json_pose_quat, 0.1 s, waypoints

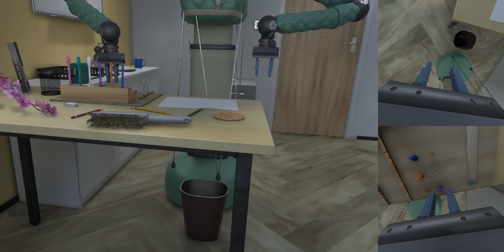R 533 -381 801, 1 0 -100, 1 -100 0, 26. L 383 290 842, 0 0 -100, 0 -100 0, 46. Base. Camera 1739 190 958, -95 -17 -27, -18 98 2
{"right": {"position": [0.533, -0.381, 0.801], "rotation": [0.000, -1.000, -0.004, -0.003], "gripper": 0.026}, "left": {"position": [0.383, 0.290, 0.842], "rotation": [0.002, 1.000, 0.001, -0.001], "gripper": 0.046}, "base": [0.000, 0.000, 0.000]}

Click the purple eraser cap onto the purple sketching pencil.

{"right": {"position": [0.534, -0.379, 0.777], "rotation": [0.000, -1.000, -0.004, -0.004]}, "left": {"position": [0.383, 0.291, 0.842]}}
